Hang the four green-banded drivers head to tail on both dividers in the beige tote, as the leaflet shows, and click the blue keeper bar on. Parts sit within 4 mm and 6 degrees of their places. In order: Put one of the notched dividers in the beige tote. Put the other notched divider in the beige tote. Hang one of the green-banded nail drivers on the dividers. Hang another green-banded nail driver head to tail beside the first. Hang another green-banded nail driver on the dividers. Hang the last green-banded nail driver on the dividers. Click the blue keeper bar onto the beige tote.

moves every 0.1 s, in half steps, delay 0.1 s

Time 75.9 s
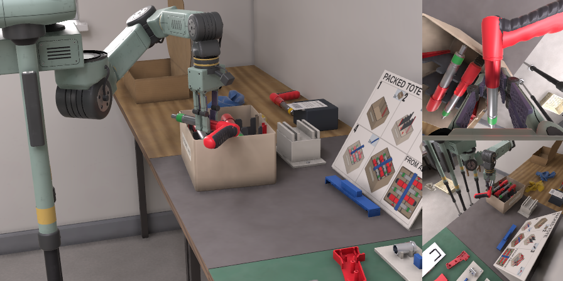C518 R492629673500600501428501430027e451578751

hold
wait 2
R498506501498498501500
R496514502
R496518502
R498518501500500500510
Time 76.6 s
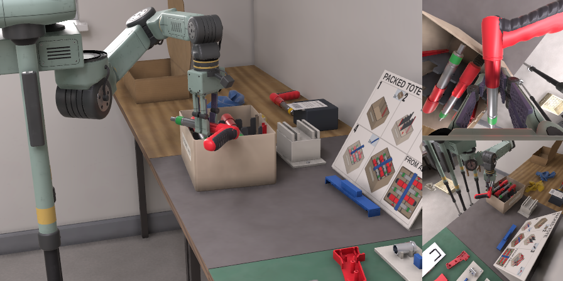C518 R492631673499600500429500430027e450579752

R500510500498500501505
hold
R500500500500500500500
R500500500500500500504
hold
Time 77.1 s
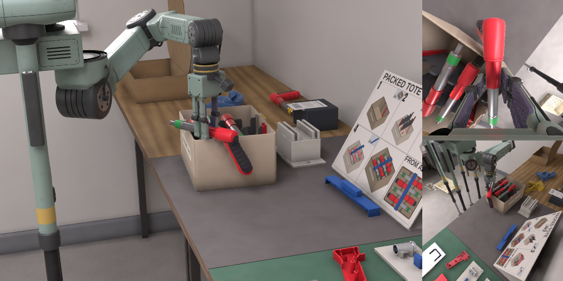C518 R492633673499600500429500430032e450580753

R500500500500500500500
hold
hold
hold
hold
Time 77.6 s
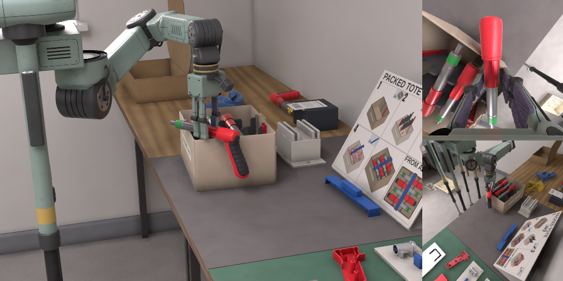C518 R492633673499600500429499430036e450580752

hold
hold
hold
hold
R502498504500498500495
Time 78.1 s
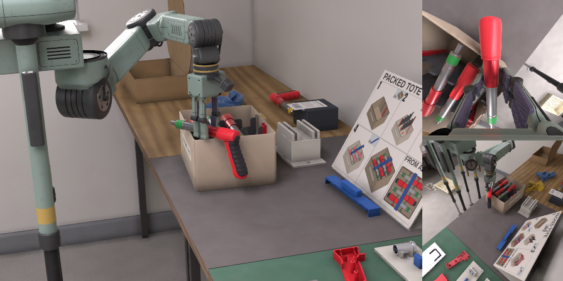C518 R492633673499600500429499430036e450580752

R502496506499496498464
R502496506
hold
hold
R500498500
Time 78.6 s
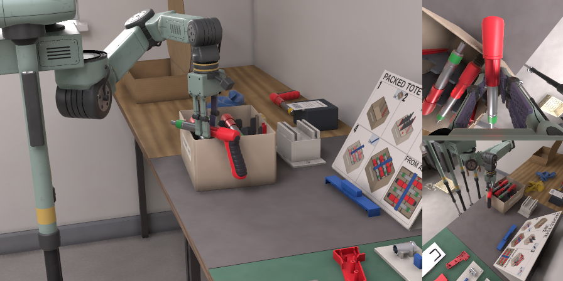C518 R492632674500600500430500428027e449581753

R500482500
R501460502
R508426508500504500500
R516398517500510500500
R534392538500520500500
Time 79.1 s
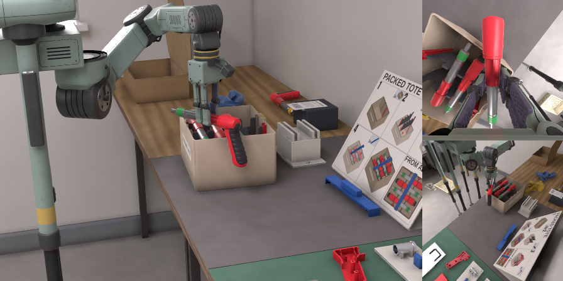C518 R493621675500600500429500430027e448578752

R551406559502532499500
R570436577504544500500e500490496
R582462589504552498500e491482495
R587482596504554498500e493492499
R581494592503550497500e505510502
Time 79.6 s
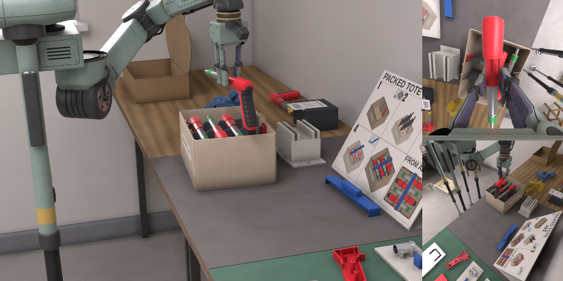C518 R509603693500600501408500460027e448574751

R558506564505536496500e503504501
R532510534503520497500e491488499
R513508514503510497500e490486498
R508504508e496496500
R503500503500502500500
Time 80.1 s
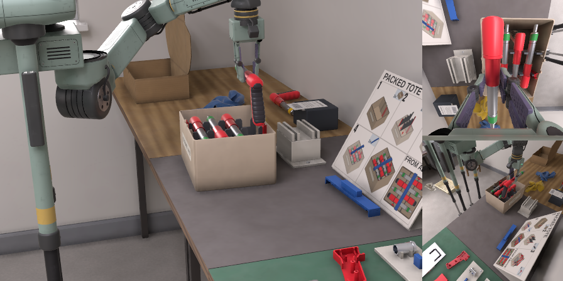C518 R520605705502600503402503483027e448573751

hold
hold
R500498500
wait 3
R500512500
R502530499499500498500
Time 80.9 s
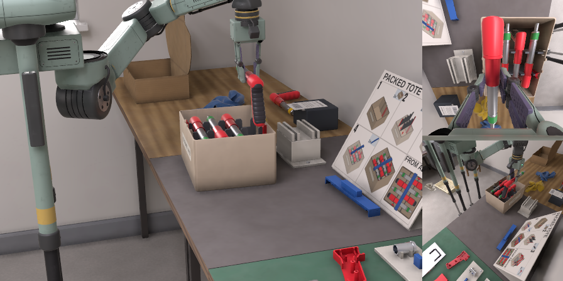C518 R521605705502600503401502483027e448574751

R502558499
R500580500
R499596498
R499596498
R498584501
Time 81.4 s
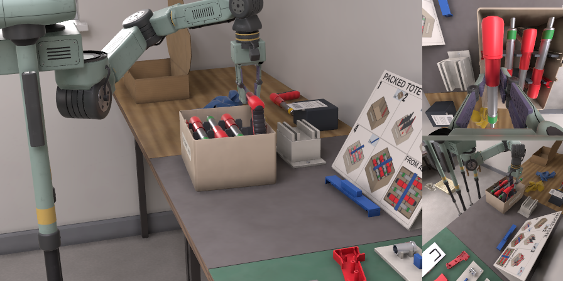C518 R521622705503600502401503483027e447582754

R498564501
R500544500
R499530498
R499522498
R500518500
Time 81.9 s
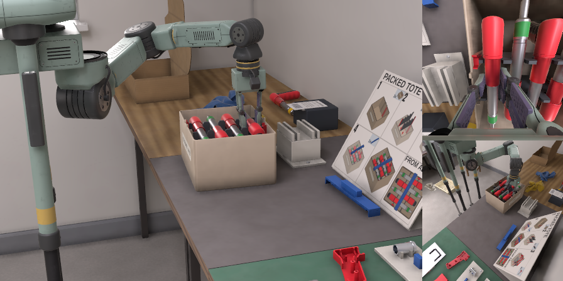C518 R521639705503600502401503483027e447590757

hold
R500500500
hold
hold
R500498500
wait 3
R500500500500500500510
R500500500500500500504
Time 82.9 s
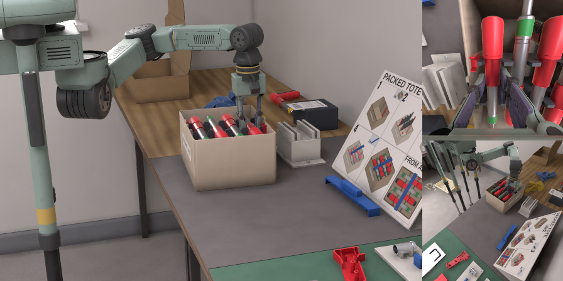C518 R521642705502600502401503483027e447591757

hold
hold
hold
hold
R500486500
R500468500
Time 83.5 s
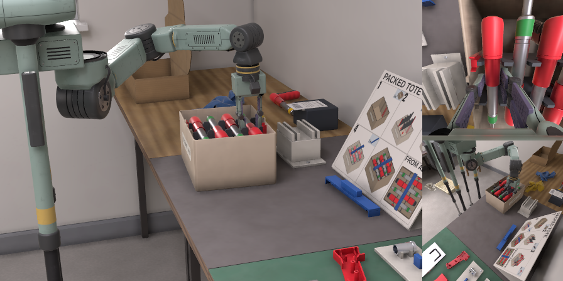C518 R521641705502600502401503483031e447591757

R502436499
R508414492
R530416470500498500500
R554434444498496501503
R575470422499496503500
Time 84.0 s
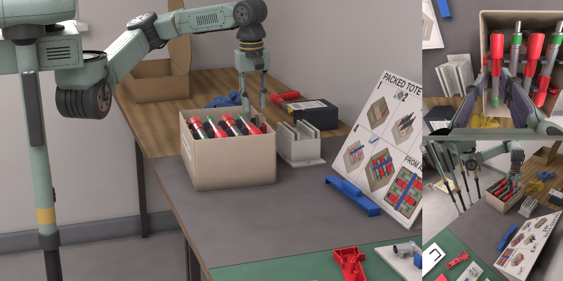C518 R525624701503600502402503482031e450583753

R586498411499494503500
R591514407500494500500
R588516410499494498500
R590514409499494498500
R591514409499494498500
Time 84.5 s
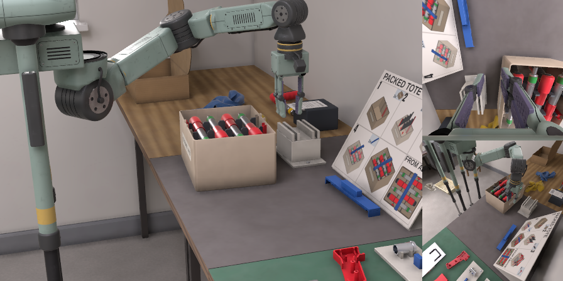C518 R547623678500600501403500477034e475579735

R591518407499494498503
R586522411499494498500
R580534418499494498500
R574550425499496498500
R562570441499496498500
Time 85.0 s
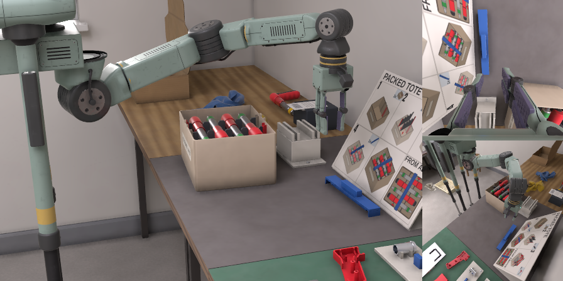C518 R569629655499600500404499472037e495583707

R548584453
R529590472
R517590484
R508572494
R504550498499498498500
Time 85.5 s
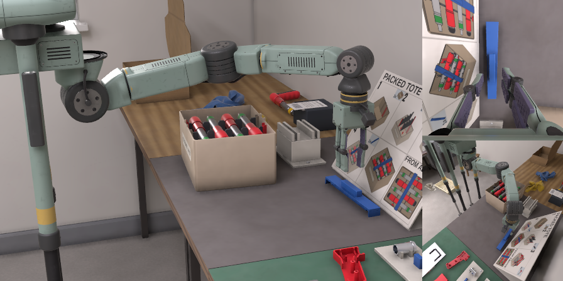C518 R579650646499600500404499471037e502594693

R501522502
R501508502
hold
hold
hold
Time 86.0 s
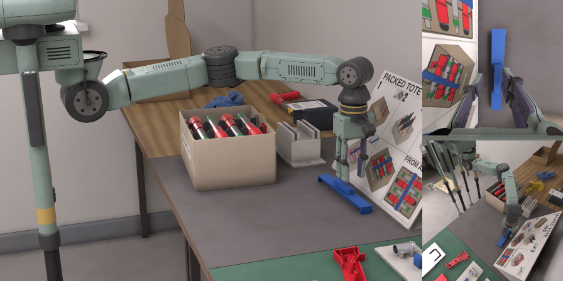C518 R579655646500600500405500470037e502597694

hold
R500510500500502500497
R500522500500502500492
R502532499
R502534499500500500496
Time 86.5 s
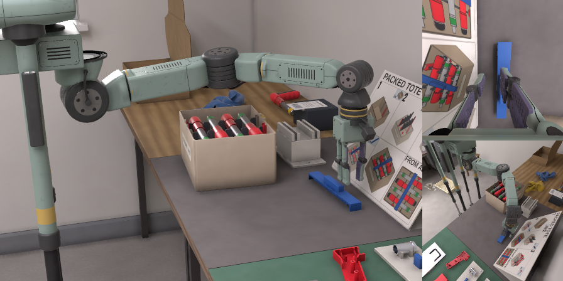C518 R579658646500600500404500471029e502598694

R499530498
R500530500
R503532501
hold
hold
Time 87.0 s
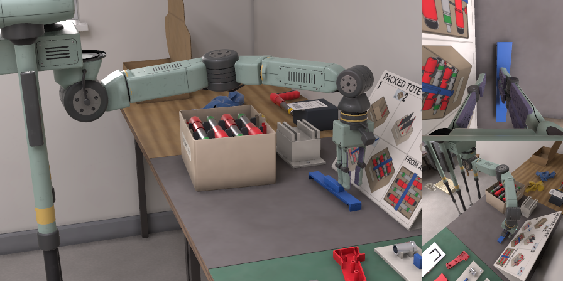C518 R578660646499600500404499471026e503600693

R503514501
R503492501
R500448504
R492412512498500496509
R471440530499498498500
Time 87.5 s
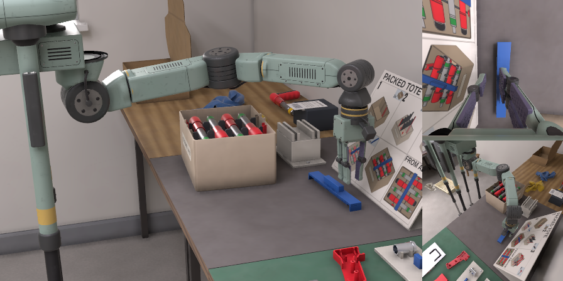C518 R578650647500600500404500471027e502595695

R455502543500498500510
R462536538501498502500
R477534523
R487522510
R494514507
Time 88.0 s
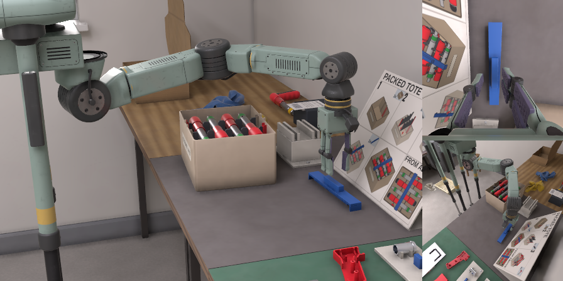C518 R570654654500600500405500470037e498595707

hold
hold
hold
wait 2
R499512498500500500497
R497524499500500500492
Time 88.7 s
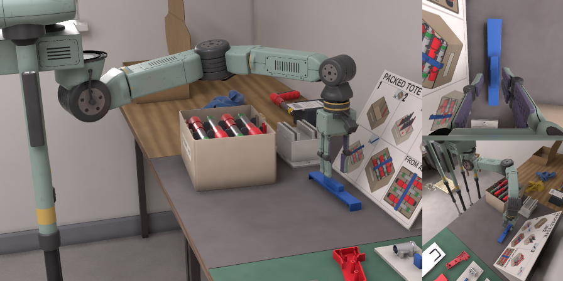C518 R570655655500600500405500470037e497596708

R497532499
R497532499500500500489
R497528499
R500522500
R501512502
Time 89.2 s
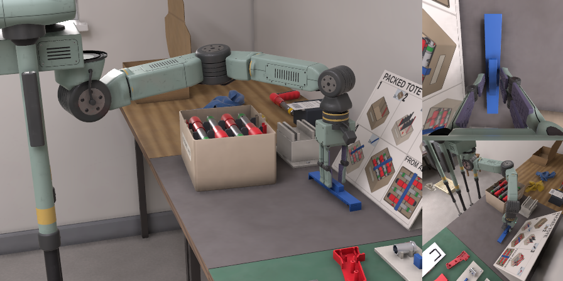C518 R569663654500600500405500470026e498600709

R500504500
hold
hold
R500502500500500500490
R500502500500500500490
R500502500500500500490
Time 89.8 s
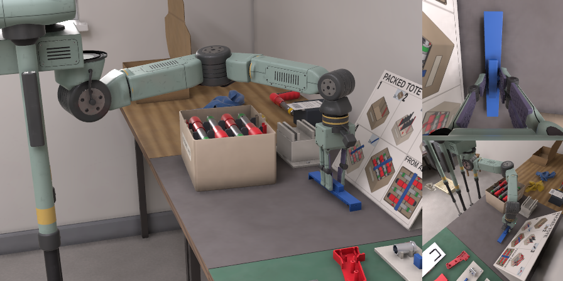C518 R569663654500600500405500470025e498600709

R500502500500500500477
hold
hold
hold
hold
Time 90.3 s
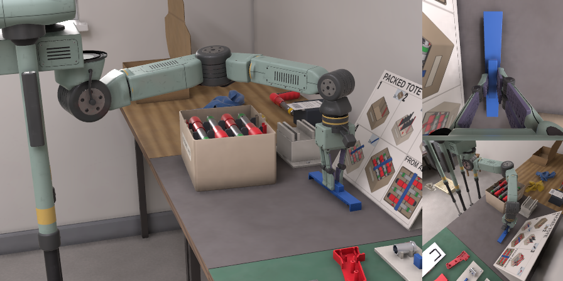C518 R569664654500600500405500470015e498600709

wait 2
R500486500
R500466500
R500434500
R498408501
R495394504500496500500
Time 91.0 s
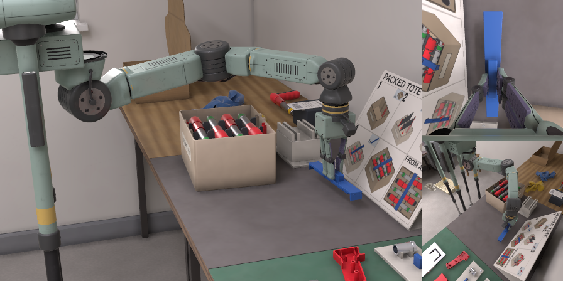C518 R569654654500600500405500470015e497596709

R489390509500492500500
R472394521500482500500
R454402535500472500500
R434424550501460502500
R418442563501450502500
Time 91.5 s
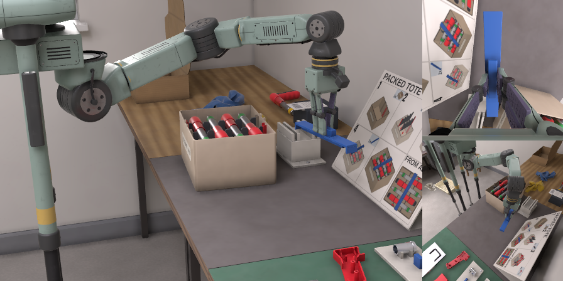C518 R560625661501600500413501451015e489579716

R406462571501442502500
R402478575499438503500
R400488576499436503500
R399488578499436503500
R398488576499438503500e406504575
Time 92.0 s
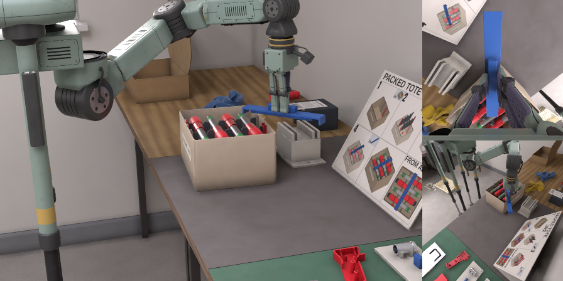C518 R537619679501600500446501416015e471572735

R398488576499436503500e404516571
R403494574499438503500e399508559
R408500570499442503500
R418512561499450503500
R430524554501456502500
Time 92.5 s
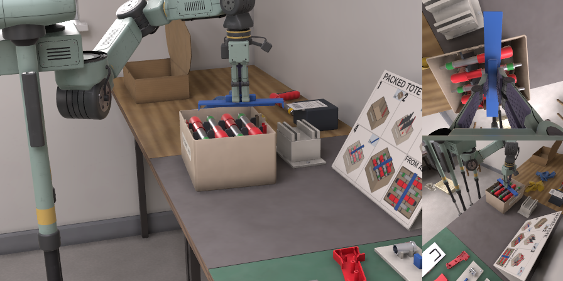C518 R512617698501600500498500400015e444572751

R456530534501470502500
R480528515
R495520504499496503500
R497512503
R498504501500498500500
